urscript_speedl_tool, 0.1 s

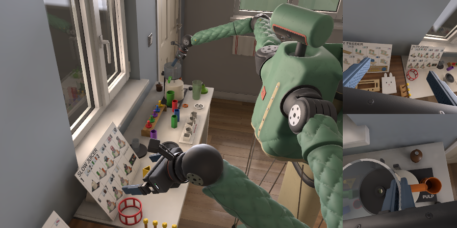R 19 961 2125, -49 87 6, 14 0 99, 6. L -73 574 595, -68 57 46, 51 -10 86, 110. Base. Camera 1230, 0 55 84, 100 -1 0

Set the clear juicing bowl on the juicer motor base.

speedl(in_tool([-0.009, 0.094, -0.025, 0.00, 0.00, 0.00]), a=5) # right
rq_move(255) # right
speedl(in_tool([0.000, 0.000, 0.000, 0.00, 0.00, 0.00]), a=5) # left
rq_move(0) # left
set_base([0.000, 0.000, 0.00])
